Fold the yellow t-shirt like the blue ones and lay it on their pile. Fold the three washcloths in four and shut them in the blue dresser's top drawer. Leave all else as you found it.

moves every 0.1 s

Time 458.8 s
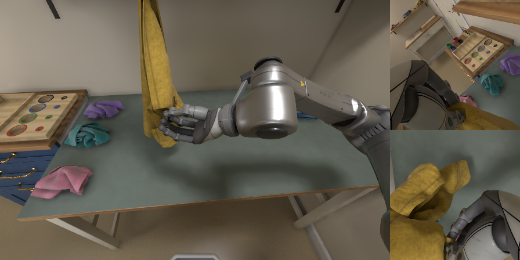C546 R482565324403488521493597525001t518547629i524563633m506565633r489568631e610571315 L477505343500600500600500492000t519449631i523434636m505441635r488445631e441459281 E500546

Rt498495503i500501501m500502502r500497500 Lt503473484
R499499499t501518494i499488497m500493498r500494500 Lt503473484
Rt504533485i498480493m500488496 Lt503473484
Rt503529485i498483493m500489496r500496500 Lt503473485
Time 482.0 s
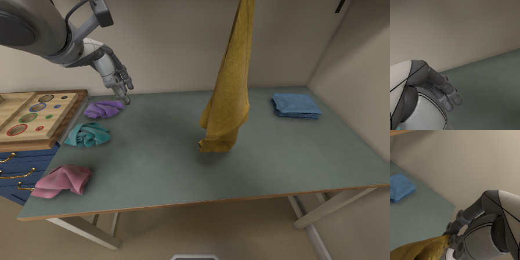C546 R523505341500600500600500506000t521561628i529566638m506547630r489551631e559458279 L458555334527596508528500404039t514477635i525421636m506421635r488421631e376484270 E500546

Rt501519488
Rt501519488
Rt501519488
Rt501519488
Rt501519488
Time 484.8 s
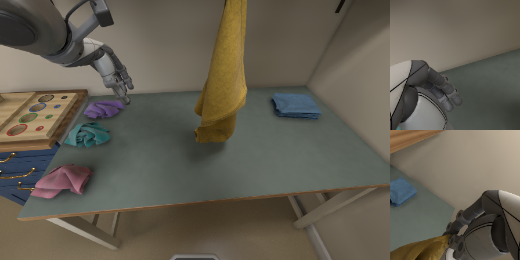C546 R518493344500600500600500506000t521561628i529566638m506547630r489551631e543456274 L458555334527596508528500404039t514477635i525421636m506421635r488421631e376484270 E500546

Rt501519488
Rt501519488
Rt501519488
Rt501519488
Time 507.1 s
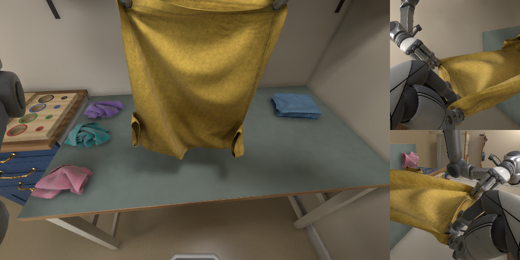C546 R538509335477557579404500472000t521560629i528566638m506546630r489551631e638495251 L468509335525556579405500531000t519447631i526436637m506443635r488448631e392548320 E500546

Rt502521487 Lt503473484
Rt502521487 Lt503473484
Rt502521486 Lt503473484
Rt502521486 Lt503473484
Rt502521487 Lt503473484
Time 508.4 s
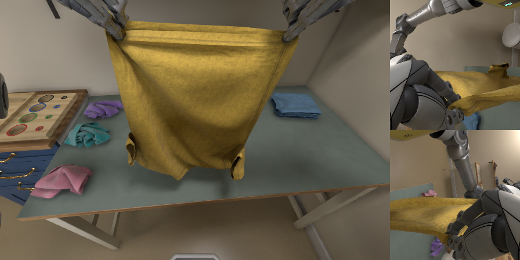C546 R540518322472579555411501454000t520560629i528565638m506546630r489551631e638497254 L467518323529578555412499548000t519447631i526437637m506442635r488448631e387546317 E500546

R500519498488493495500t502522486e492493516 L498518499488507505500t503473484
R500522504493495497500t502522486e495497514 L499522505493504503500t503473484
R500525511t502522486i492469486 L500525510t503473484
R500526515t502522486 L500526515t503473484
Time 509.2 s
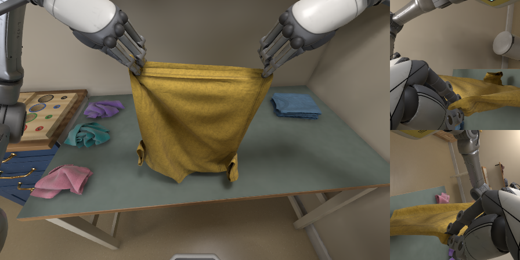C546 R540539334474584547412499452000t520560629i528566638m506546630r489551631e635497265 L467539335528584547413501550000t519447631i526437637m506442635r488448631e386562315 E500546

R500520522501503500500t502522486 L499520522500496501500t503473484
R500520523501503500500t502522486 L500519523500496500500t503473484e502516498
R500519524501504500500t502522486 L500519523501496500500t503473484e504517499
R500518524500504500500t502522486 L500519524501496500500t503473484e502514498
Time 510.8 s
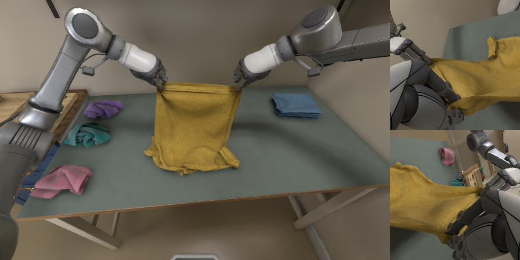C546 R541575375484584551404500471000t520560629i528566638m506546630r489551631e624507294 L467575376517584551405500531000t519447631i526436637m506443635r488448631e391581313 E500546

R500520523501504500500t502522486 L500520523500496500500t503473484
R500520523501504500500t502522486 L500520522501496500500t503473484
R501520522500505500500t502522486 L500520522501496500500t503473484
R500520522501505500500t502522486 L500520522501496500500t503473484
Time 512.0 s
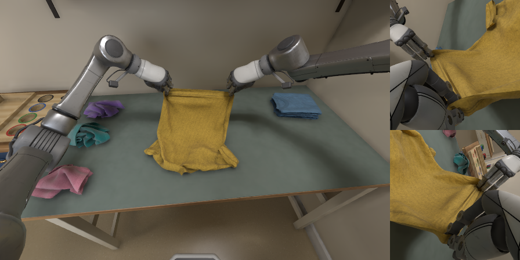C546 R541593394490584553402500482000t520560629i528566638m506546630r489551631e617520308 L468593395511584553402500521000t519447631i526436637m506443635r488448631e397587314 E500546

Rt502522486 Lt503474484
Rt502522486 Lt503474484
R500499499t502522486 Lt503474484
Rt502522486 Lt503474484
Rt502522486 Lt503474484
Rt502522486 Lt503474484
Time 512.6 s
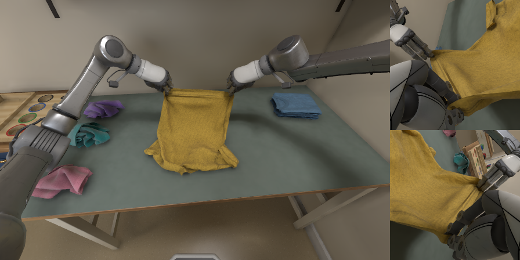C546 R541593394490584553402500482000t520560629i528566638m506546630r489551631e617520308 L468593395511584553402500521000t519447631i526436637m506443635r488448631e397587314 E500546

R500488492500499500500t502522486 L499488492t503474484e501499500
R499474482500498500500t502522486 L499474482501502500500t503474484
R499464475500498499500t502522486 L499465474501503500500t503474484
R499463473500497499500t502522486 L499462472500503500500t503474484
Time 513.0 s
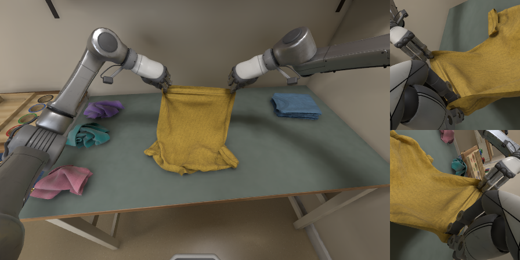C546 R541587389489584553402500480000t520560629i528566638m506546630r489551631e619514303 L468587391512584553403500523000t519447631i526436637m506443635r488448632e395585313 E500546

R500463475500497500500t502522486 L499463473500503500500t503474484
R500464475499497500500t502522486 L499465475500503500500t503474484
R500464474499497500500t502522486 L499464474500503500500t503474484
R500464474500497500500t502522486 L499464473499503500500t503474484
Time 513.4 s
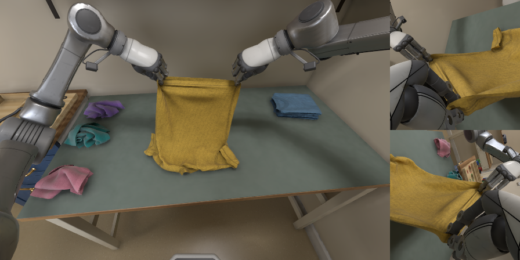C546 R540570378487584553403500475000t520560629i528566638m506546630r489551631e622505294 L467570379515583553404500527000t519447631i526436637m506443635r488448631e392578314 E500546

R500464474500497500500t502522486e503481481 L499464472499503500500t503474484e499484505
R500465473499496500500t502522486 L500464472500503500500t503474484e500484505
R499465473499496499500t502522486 L499465472500504500500t503473484e500482505
R500465473500496499500t502522486 L499465472499505500500t503473484e500481505
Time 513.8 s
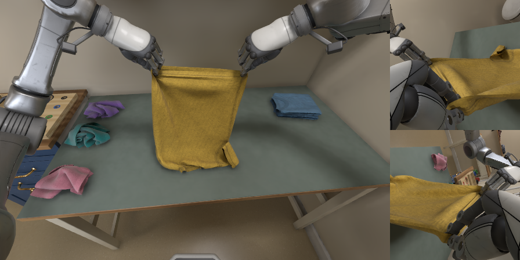C546 R540555367484584552404500470000t520560629i528566638m506546630r489551631e625497285 L467555367517583552405500532000t519447631i526436637m506443635r488448631e390571316 E500546

R500465473500495500500t502522486 L499465472499505500500t503474484e502481506
R500465472499495500500t502522486 L499465472500505500500t503474484e501479505
R500465472499495500500t502522486 L499466472500505500500t503473484e500478504
R500465471500495500500t502522486 L499466471500505500500t503473484e501478504
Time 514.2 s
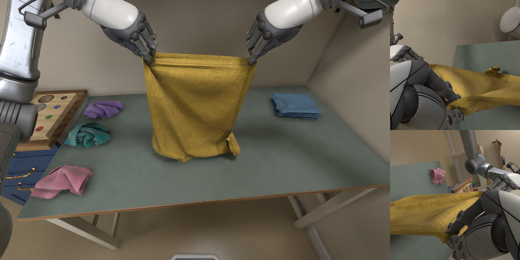C546 R540541355481584551407500464000t520560629i528566638m506546630r489551631e627493276 L467541356521583551408500539000t519447631i526436637m506443635r488448632e390562318 E500546

R500466471500495500500t502522486 L499467470499505500500t503473484e505479506
R500468470499495500500t502522486 L499468470499505501500t503473484e499476502
R500469469499496500500t502522486 L499470469500504500500t503473484e492471497
R499469467500496500500t502522486 L499470467500503500500t503473484e492473496
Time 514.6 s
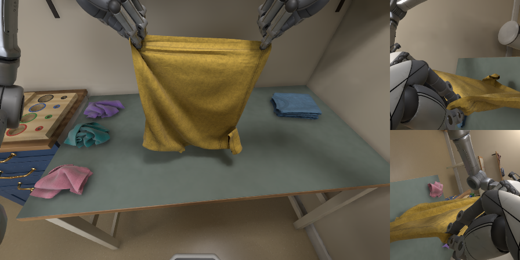C546 R540526343477584549409500458000t520560629i528566638m506546630r489551631e629490268 L467527343524584549411499545000t519447631i526436637m506442635r488448632e389551318 E500546

R499471465500497500500t502522486 L499471465500503500500t503473484
R499473466499497500500t502522486 L499472465500503500500t503473484
R500482476499497500500t502522486 L500482476499503500500t503473484
R500491489t502522486 L500492490t503473484
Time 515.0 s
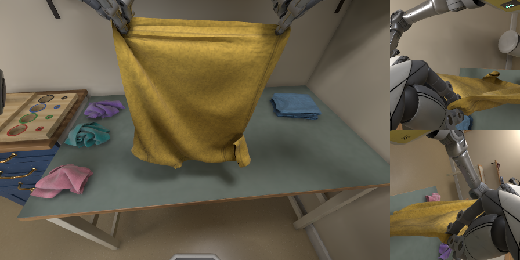C546 R539516330475584548411500454000t520560629i528566638m506546630r489551631e632490262 L467517330526583549412499548000t519447631i526437637m506442635r488448631e388542318 E500546

Rt502522486 L499499499t503473484
Rt502522486 Lt503473484
Rt502522486 Lt503473484
Rt502522486 Lt503473484
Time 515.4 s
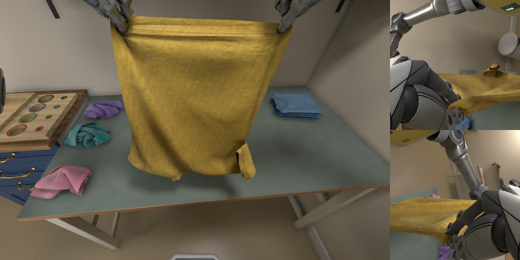C546 R540516330475584548412500453000t520560629i528566638m506546630r489551631e632490261 L467516330527584548413500549000t519447631i526437637m506442635r488448631e388542318 E500546

Rt502522486 L500499497t503473484
R500498498t502522486 L500499497t503473484
Rt502522486 L500499498t503473484
Rt502522486 Lt503473484
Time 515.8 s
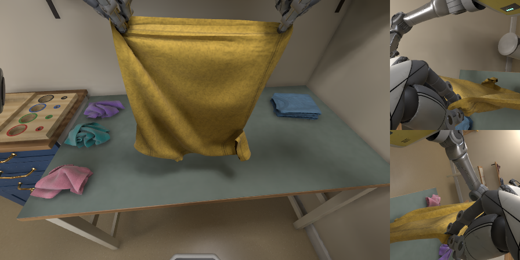C546 R540516330475584548412500453000t520560629i528566638m506546630r489551631e632490262 L467516330526584548413500549000t519447631i526437637m506442635r488448631e388542318 E500546

Rt502522486 Lt503473484
Rt502522486 Lt503473484
Rt502522486 Lt503473484
Rt502522486 Lt503473484 B496500500
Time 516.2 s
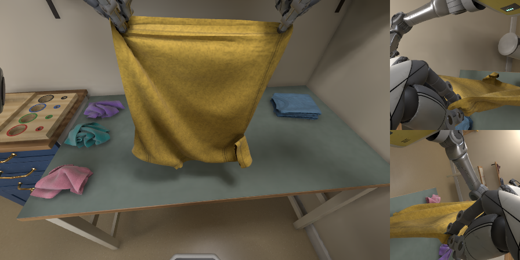C546 R540516330475584548412500453000t520560629i528566638m506546630r489551631e632490262 L467516330526584548413500549000t519447631i526437637m506442635r488448631e388542318 E500546

Rt502522486 Lt503473484 B486500500
R500499497t502522486 Lt503473484 B472500500
Rt502522486 Lt503473484 B459500500
Rt502522486 Lt503473484 B449500499
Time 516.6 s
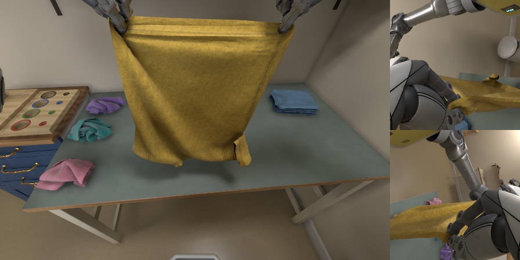C546 R540516329475584547412500453000t520560629i528566638m506546630r489551631e632490259 L467516329527584547413500549000t519447631i526437637m506442635r488448631e388541316 E500546

Rt502522486 Lt503473484 B441500499
Rt502522486 Lt503473484 B438500500
Rt502522486 Lt503473484 B439500500
Rt502522486 Lt503473484 B443500500
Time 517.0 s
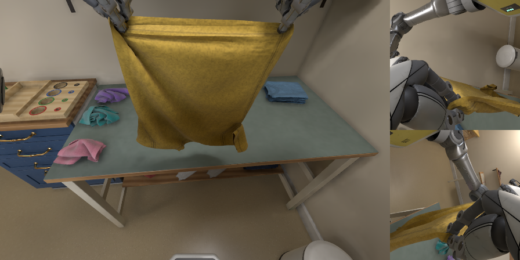C546 R540516330475584548412500453000t520560629i528566638m506546630r489551631e632490262 L467516330527584548413500549000t519447631i526437637m506442635r488448631e388542318 E500546

Rt502522486 Lt503473484 B449500499
Rt502522486 Lt503473484 B459500500
Rt502522486 Lt503473484 B472500500
Rt502522486 Lt503473484 B486500500
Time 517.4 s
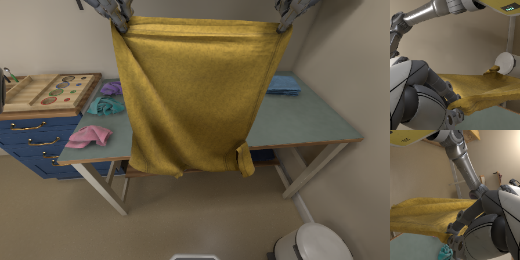C546 R540516330475584548412500453000t520560629i528566638m506546630r489551631e632490264 L467516330526584548413500549000t519447631i526437637m506442635r488448631e388542320 E500546

Rt502522486 Lt503473484
Rt502522486 Lt503473484
Rt502522486 Lt503473484
Rt502522486 Lt503473484
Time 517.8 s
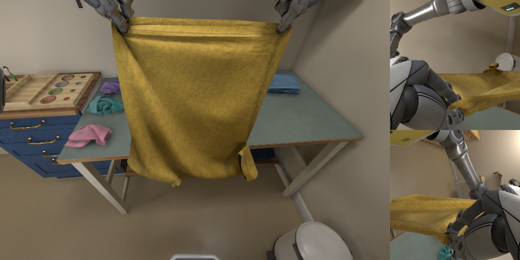C546 R540516330475584547412500453000t520560629i528566638m506546630r489551631e632490261 L467517330526584547413500549000t519447631i526437637m506442635r488448631e388542317 E500546

Rt502522486 Lt503473484
Rt502522486 Lt503473484
Rt502522486 Lt503473484
Rt502522486 Lt503473484
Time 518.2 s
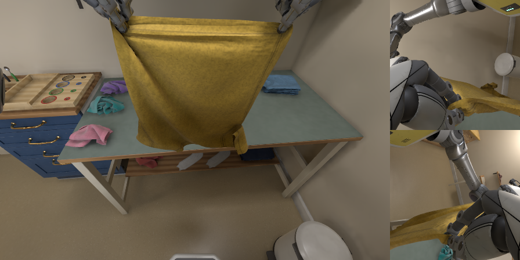C546 R540516330475584548412500453000t520560629i528566638m506546630r489551631e632490262 L467516330526584548413500549000t519447631i526437637m506442635r488448631e388542318 E500546

Rt502522486 Lt503473484
Rt502522486 Lt503473484
R500500498t502522486 L500500498t503473484
R500512501t502522486 L499512502t503473484
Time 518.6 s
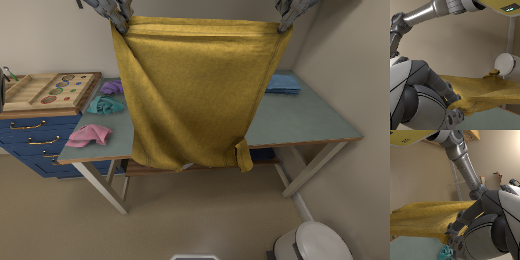C546 R540516330475584548412500453000t520560629i528566638m506546630r489551631e632490262 L467516330527584548413500549000t519447631i526437637m506442635r488448631e388542318 E500546

R499529505t502522486 L498528507t503473484
R499539508t502522486 L498538509t503473484
R500540508t502522486 L498540509t503473484
R500540506t502522486 L498539507t503473484e494535493
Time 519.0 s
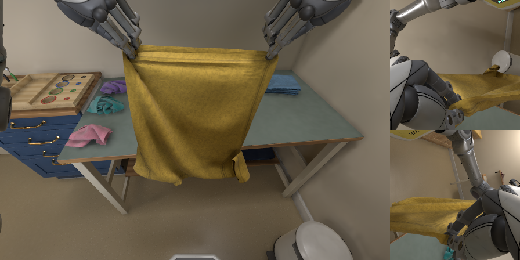C546 R539528333475584548412500453000t520560629i528566638m506546630r489551631e634494264 L467529333526584548413500549000t519447631i526437637m506442635r488448631e385554315 E500546

R500540505t502522486 L498539506t503473484e495535492
R500540504t502522486 L499539505t503473484e494534490
R500540504t502522486 L499539505499500500500t503473484e496533490
R500541504t502522486 L499539504t503473484
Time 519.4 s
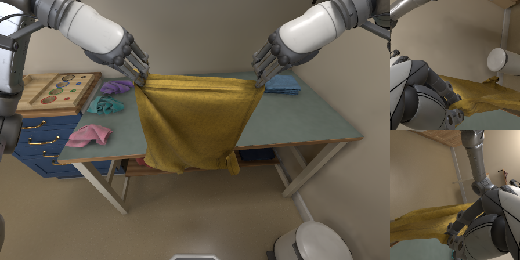C546 R539548336475584548412500453000t520560629i528566638m506546630r489551631e635498268 L466548336527584547413500549000t519447631i526437637m506442635r488448631e382568311 E500546

R500540503t502522486e499508513 L499540503t503473484
R500540502t502522486e499508513 L499540503t503473484
R500540502t502522486e499511515 L499540502t503473484
R500541502t502522486e499513516 L499540502t503473484
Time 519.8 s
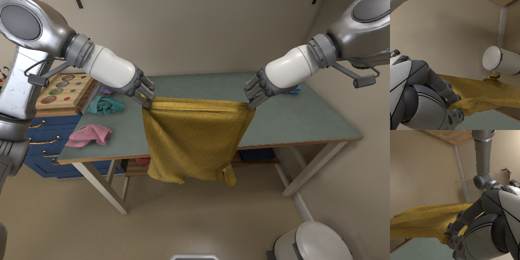C546 R539566337475584548412500453000t520560629i528566638m506546630r489551631e636503273 L466566338527584547413500549000t519447631i526437637m506442635r488448631e380582305 E500546

R500541502t502522486 L500540502t503473484
R500541501t502522486 L500540501t503473484
R500539500t502522486 L499539500t503473484
R500526499t502522486 L499526499t503473484
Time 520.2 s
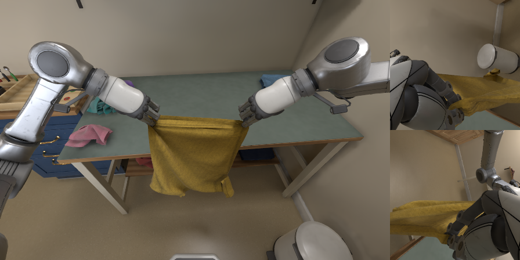C546 R539583338475584548412500453000t520560629i528566638m506546630r489551631e636509279 L466583339527584547413500549000t519447631i526437637m506442635r488448631e379593297 E500546

R500510499t502522486 L499510498t503473484
Rt502522486 Lt503473484
Rt502522486 Lt503473484
Rt502522486 Lt503473484
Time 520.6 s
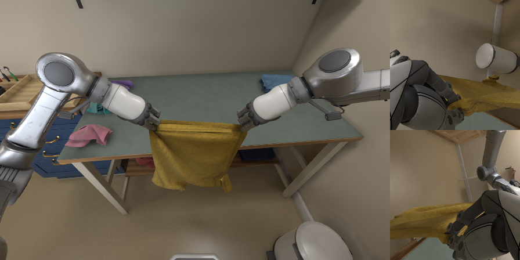C546 R539586339475584548412500453000t520560629i528566638m506546630r489551631e636510280 L466586339527584547413500549000t519447631i526437637m506442635r488448631e378595295 E500546

Rt502522486 Lt503473484
Rt502522486 Lt503473484
Rt502522486 L500499499t503473484
Rt502522486 Lt503473484
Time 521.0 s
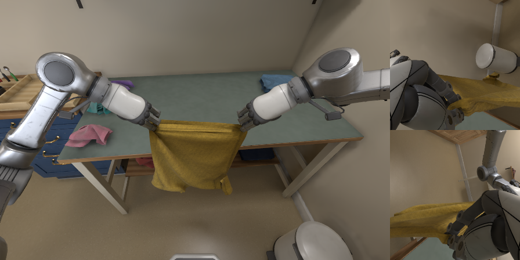C546 R539586339475584548412500453000t520560629i528566638m506546630r489551631e636510280 L466586339527584547413500549000t519447631i526437637m506442635r488448631e378595295 E500546

Rt502522486 Lt503473484
Rt502522486 Lt503473484
Rt502522486 Lt503473484
Rt502522486 Lt503473484
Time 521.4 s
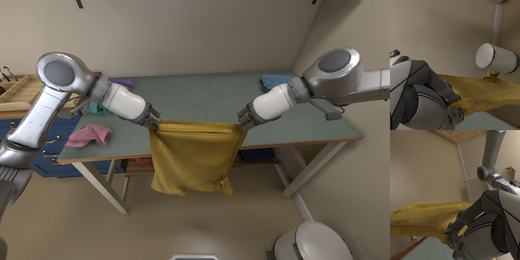C546 R539586339475584548412500453000t520560629i528566638m506546630r489551631e636510280 L466586339527584547413500549000t519447631i526437637m506442635r488448631e378595295 E500546

Rt502522486 Lt503473484
Rt502522486 Lt503473484
Rt502522486 Lt503473484
Rt502522486 Lt503473484
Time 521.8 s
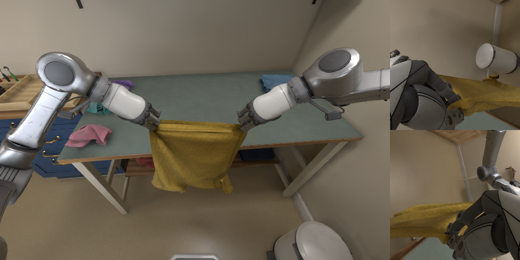C546 R539586339475584548412500453000t520560629i528566638m506546630r489551631e636510280 L466586339527584547413500549000t519447631i526437637m506442635r488448631e378595295 E500546

Rt502522486 Lt503473484
Rt502522486 Lt503473484
Rt502522486 Lt503473484
Rt502522486 Lt503473484
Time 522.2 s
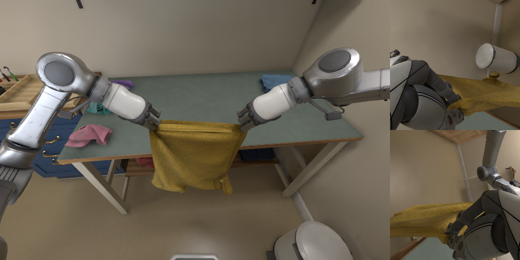C546 R539586339475584548412500453000t520560629i528566638m506546630r489551631e636510280 L466586339527584547413500549000t519447631i526437637m506442635r488448631e378595295 E500546

Rt502522486 Lt503473484
Rt502522486 Lt503473484
Rt502522486 Lt503473484
Rt502522486 Lt503473484
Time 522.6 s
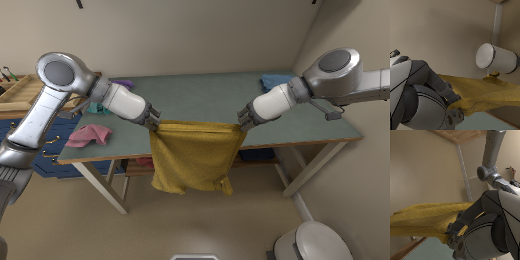C546 R539586339475584548412500453000t520560629i528566638m506546630r489551631e636510280 L466586339527584547413500549000t519447631i526437637m506442635r488448631e378595295 E500546

Rt502522486 Lt503473484
Rt502522486 Lt503473484
Rt502522486 Lt503473484
Rt502522486 Lt503473484
